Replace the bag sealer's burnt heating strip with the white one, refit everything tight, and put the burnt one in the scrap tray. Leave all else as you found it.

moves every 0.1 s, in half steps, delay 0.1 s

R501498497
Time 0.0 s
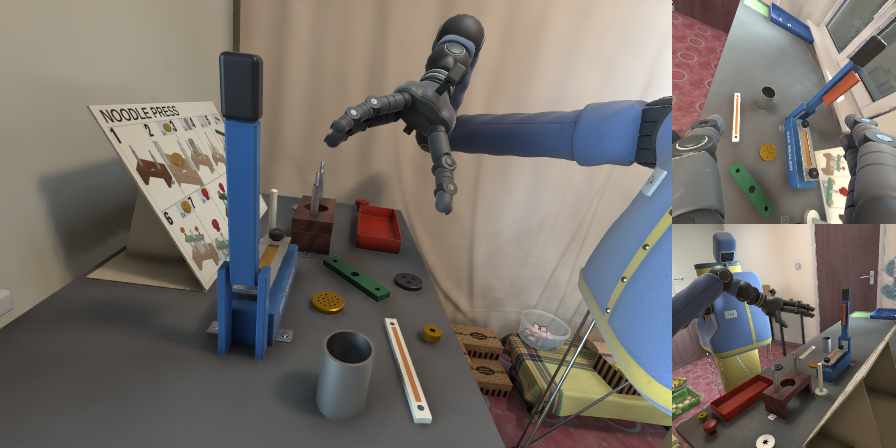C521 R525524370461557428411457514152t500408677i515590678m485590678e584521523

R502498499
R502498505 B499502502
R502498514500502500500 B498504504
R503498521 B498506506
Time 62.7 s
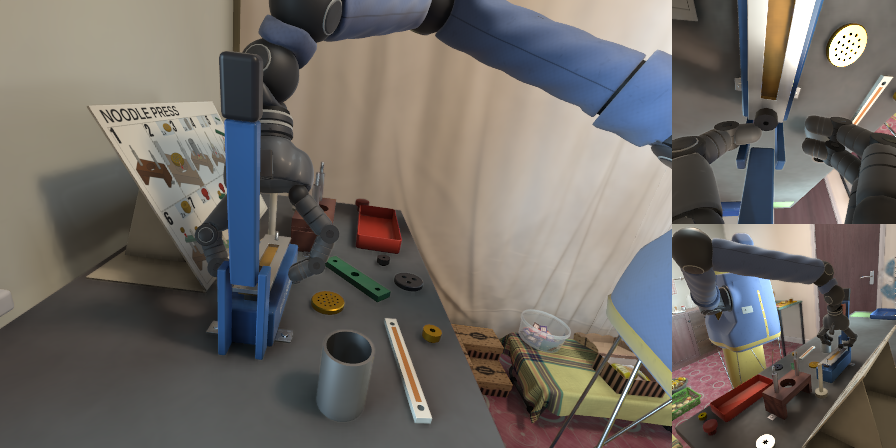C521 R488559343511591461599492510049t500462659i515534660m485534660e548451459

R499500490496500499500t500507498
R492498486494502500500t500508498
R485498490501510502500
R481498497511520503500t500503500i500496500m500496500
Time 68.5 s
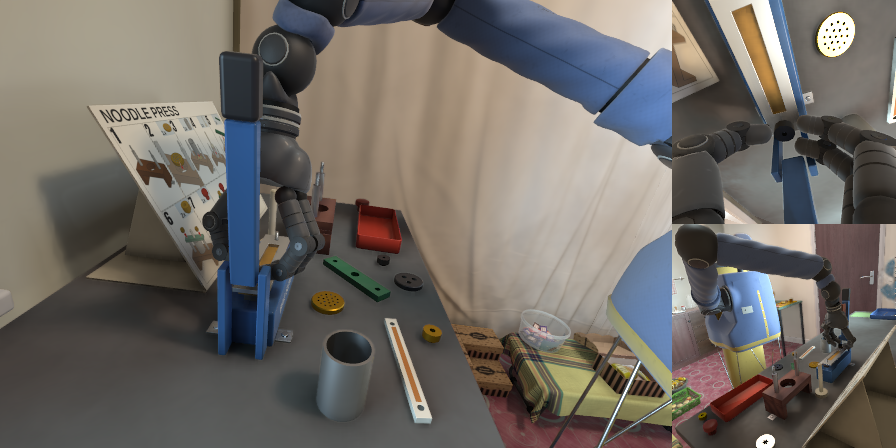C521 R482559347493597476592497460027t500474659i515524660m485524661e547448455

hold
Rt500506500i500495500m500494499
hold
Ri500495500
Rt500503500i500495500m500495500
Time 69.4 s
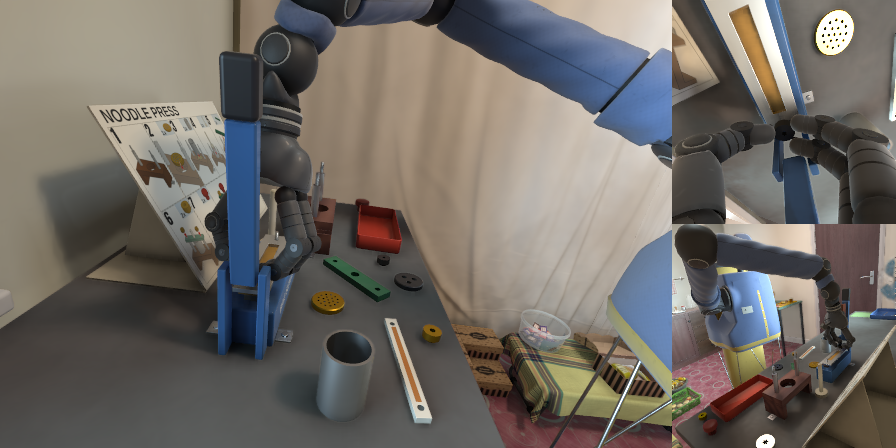C521 R482559347493597476592497460017t500477659i515516660m485518660e547447455

R501498498i500499498
Rt500502499m500498499
R501498498500494500500i500498499
R501498498500480500500t500503499i500497499m500496498e498494494
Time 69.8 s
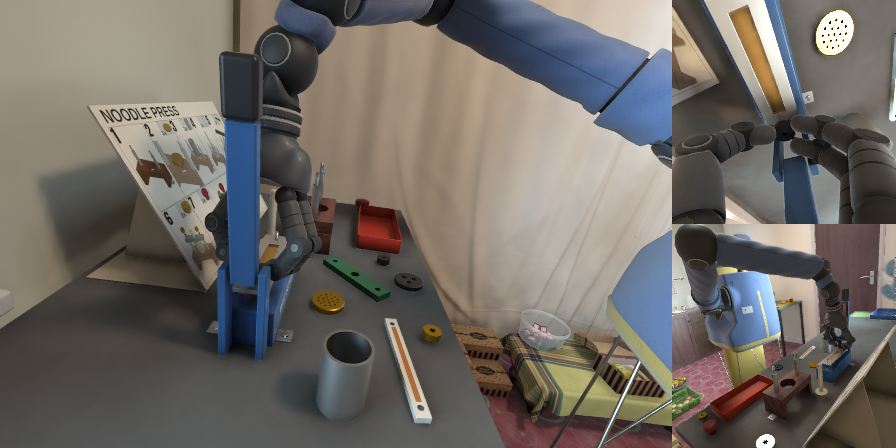C521 R482559347493597476592497460016t500479658i515517660m485518660e547447455

R501498498500470500500
R499498498500468500500
R499498498500468500500t500504498
R501496498500466500500t500505498i500497499m500496498
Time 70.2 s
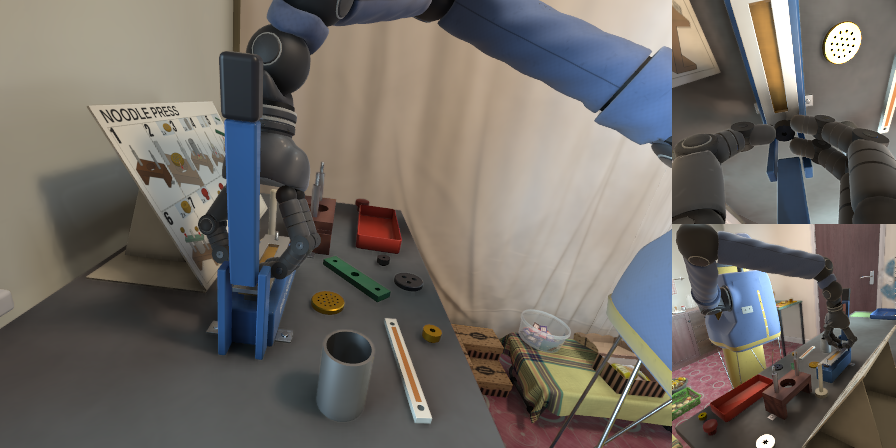C521 R482559347498597475598497480016t500479658i515516660m485518660e547445453

R501494498500466500500m500495498
R501494498500468500500
R501494498500476500500
R501494498500488500500
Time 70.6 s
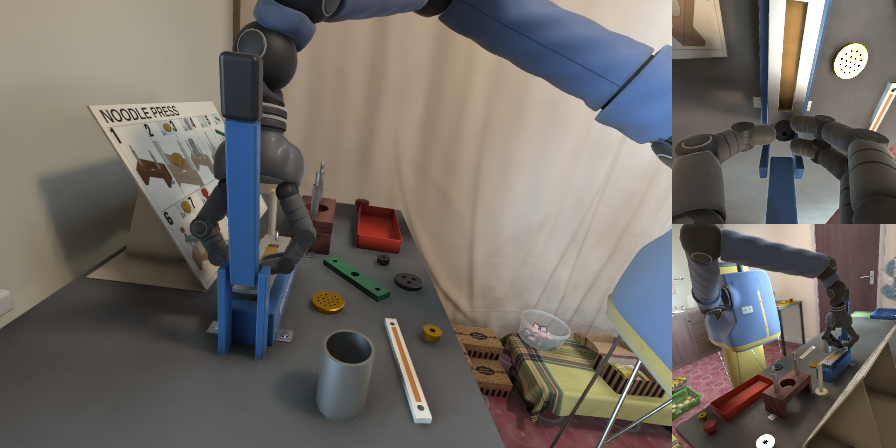C521 R482559347504597476600497504016t500479658i515516660m485518660e546443450

R501494498t500504498m500496498
Rt500503499i500498499
hold
hold
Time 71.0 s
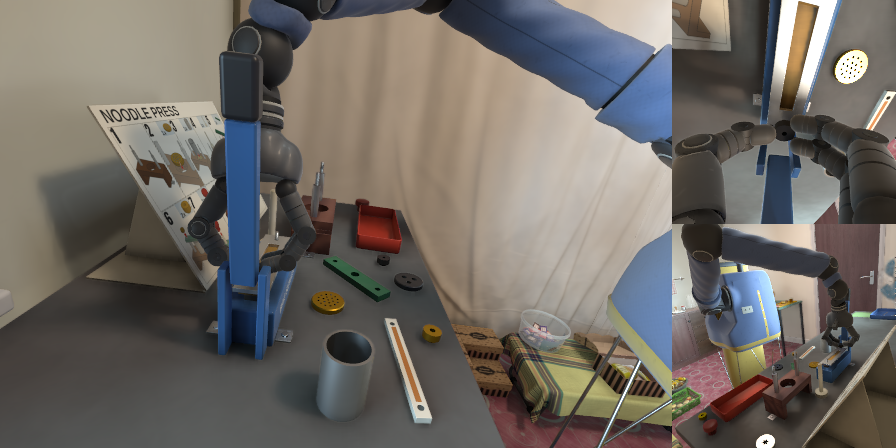C521 R482558347505597476600497507016t500479658i515516660m485518660e546443450

R501492498
R501488498
R501482498e505488495
R502480499
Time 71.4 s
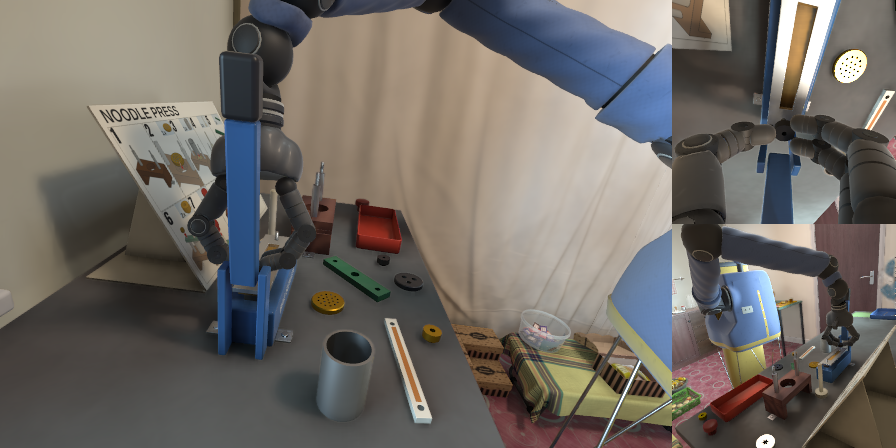C521 R482557347505597476600497507016t500479659i515516660m485518660e546442450

R506476500
R513478501
R529492507502502499500
R547512512502504499500
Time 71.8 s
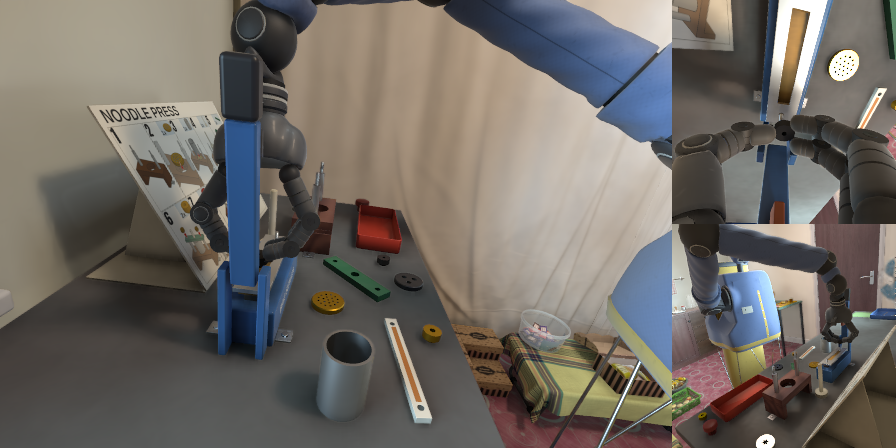C521 R484553348505597476600497507016t500479659i515516660m485518660e549439450

R567530519502506499500
R583538521502508499500
R589538515502508499500e519520547
R586532503502508499500e514518536
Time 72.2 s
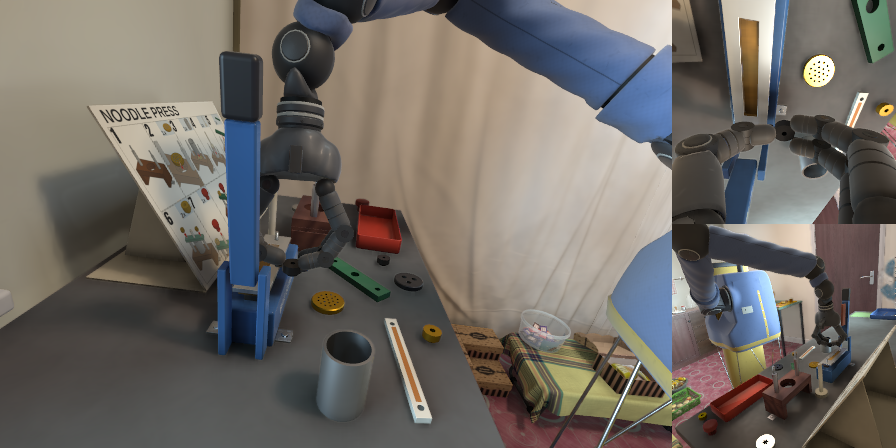C521 R499560352503597477600497502016t500479659i515516660m485518660e553443461

R571522487502506499500e504512515
R555518472501504498500t500504498e494510500
R536530471e483518492
R523546479499502498500e479530493
